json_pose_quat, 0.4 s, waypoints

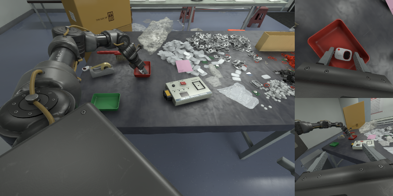R 447 -117 1002, 8 99 -7, 100 -9 -4, 110. L 610 586 772, 47 -5 -88, -10 -99 0, 62. Camera 106 54 1334, 47 45 -76, 69 -72 0
{"right": {"position": [0.447, -0.117, 1.002], "rotation": [0.471, -0.548, -0.485, -0.492], "gripper": 0.110}, "left": {"position": [0.610, 0.586, 0.772], "rotation": [0.015, 0.968, -0.049, 0.244], "gripper": 0.062}}

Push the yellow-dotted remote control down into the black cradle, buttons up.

{"left": {"position": [0.600, 0.599, 0.830], "rotation": [0.006, 0.970, -0.028, 0.241]}}
